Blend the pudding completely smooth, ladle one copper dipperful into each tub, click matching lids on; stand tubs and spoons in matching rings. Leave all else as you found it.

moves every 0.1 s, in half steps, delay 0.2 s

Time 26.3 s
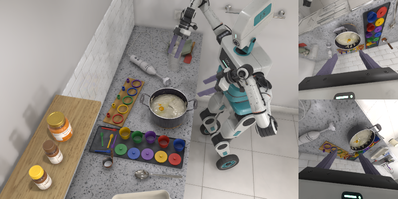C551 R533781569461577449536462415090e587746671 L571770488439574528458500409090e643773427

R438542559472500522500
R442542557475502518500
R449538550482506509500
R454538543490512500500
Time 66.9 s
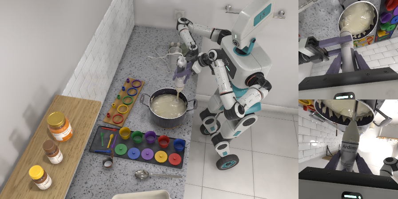C551 R545786516459510409591501459058e559782651 L544775522439574527458499409051e608769447

R519498457e481498444 L521498459
R515498456e482500446 L517498456
R509500455e487496445 L511500455
R504500452 L505498454
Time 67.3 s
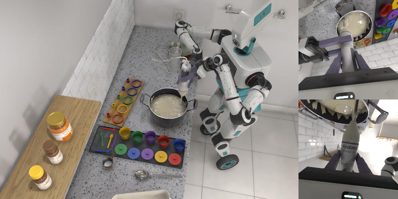C551 R549786507459510410591501459058e554782640 L548775513438574528458499409051e615771440

R498500453 L499498455
R495496455 L495496455
R489498456 L491498456
R485498455 L485498457
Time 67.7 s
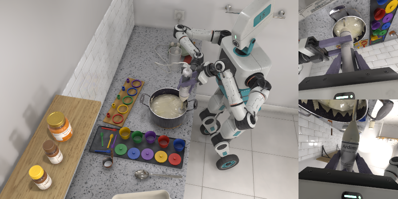C551 R548786497459511410591501459058e552782629 L548775503439574528458499409051e620774436

R478498458e496500463 L480498460
R474498461e499498467 L476498464
R471498465e499500471 L473498467
R467500468e501502472 L468500471
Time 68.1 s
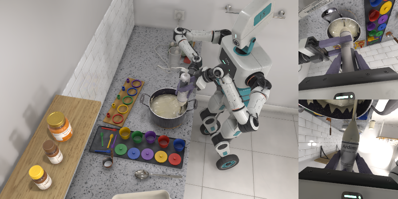C551 R544786488459511409591501459058e552781621 L543775494439574528458500409051e623775434

R462494472e499502480 L464494474
R461500477e501504484 L463500480
R456496483 L458496483
R456500487 L457498489
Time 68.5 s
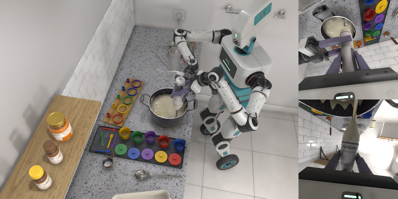C551 R536786482459511409591500459058e552780617 L535775488439574528458500409051e621775435

R453494492 L457494493
R454498499 L458496499
R453498502 L455496505
R452498508 L454496509
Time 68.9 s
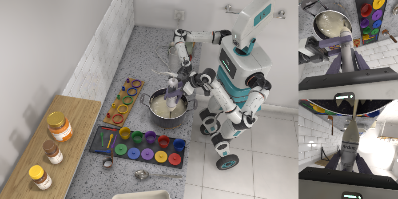C551 R526786480459511409591500459058e552780617 L526775487439574528458500409051e615775439

R453498513 L457496515
R456498519 L460496520
R460498524 L461496526
R461498528e501486518 L465496531
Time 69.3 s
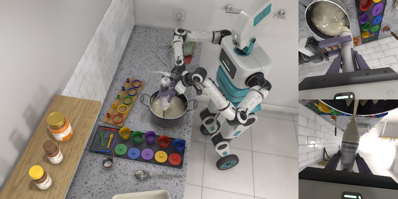C551 R517786483459511409591500459058e552780619 L516775489439574527458499409051e609773445

R464496533 L468496533
R470496536 L472496538
R473498540 L475496541e479486527
R477498543 L479496543
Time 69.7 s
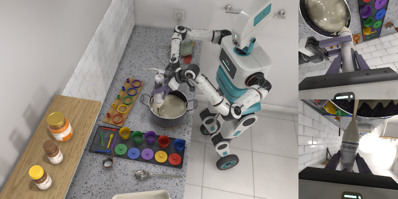C551 R509786490459510409591500459058e552778624 L509775496439574527458499409051e603772451

R483498544 L487496544
R489498545 L490496547
R493498545 L496496548
R499498546 L500496549
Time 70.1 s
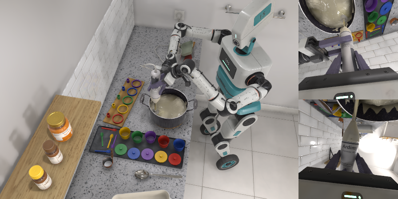C551 R505786499459510409591500459058e553777633 L505775505439574527458499409051e599769457

R504498547 L506496548
R509496546 L512496549
R515498545 L517496545
R520498542 L521496544
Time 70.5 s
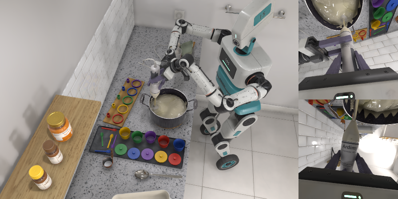C551 R506786509459510409591500459058e556777642 L506775515439574527458499409051e596769461

R524498538 L526496541
R528498537 L532498538
R535498534 L537498534e505494497
R536498528 L538498530
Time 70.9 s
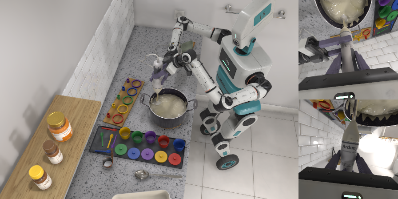C551 R511786518459510409591500459058e559777651 L511775524439574527458499409051e596768462

R529498521 L533496522
R522498514 L524498514
R511500506 L513498508
L506498503
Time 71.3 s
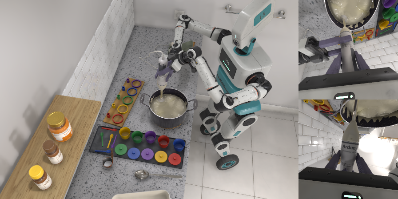C551 R517786522459510409591500459058e562778657 L517775529439574527458499409051e596768461

R502498500
hold
hold
R508498503 L510498504
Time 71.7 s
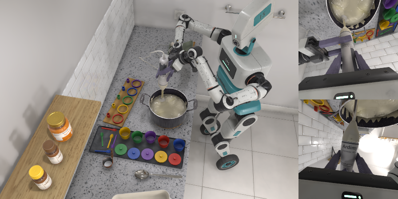C551 R518786523459510409591500459058e562778657 L517775529439574527458499409051e596768461

R515498507 L519498507
R529498509e507496509 L531498509
R539498508 L541498511
R546498505 L547498508
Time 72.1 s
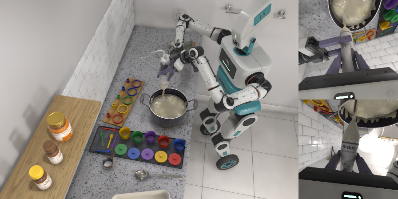C551 R521786524459510409591500459058e563778659 L521775530439574527458499409051e597768460

R546498501 L548498504
R547500496 L549498498
R546498491 L548498492
R545498485 L547498487
